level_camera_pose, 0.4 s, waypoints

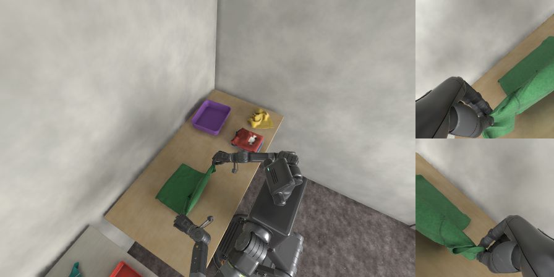R 51 1274 745, -36 93 11, -88 -38 29, 0, tips 15 44 124, 21 56 126, 3 44 124, -13 47 121, -28 49 109. L -149 1268 367, -29 93 24, 71 37 -60, 0, tips 15 -39 125, 20 -52 126, 6 -50 127, -12 -47 121, -28 -49 109. Base. Camera 1383, 0 80 60, 100 0 0
R513819436464593511412462529000t500500500i500500500m500500500r500500500l500500500 L463817342471593524571537440000t500500500i500500500m500500500r500500500l500500500 B500500500

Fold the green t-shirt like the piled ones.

R523828430467594510411465529000t504532482i498478490m502493496 L474827336474594522572534440000t503467483i499518491m499511494l500499500
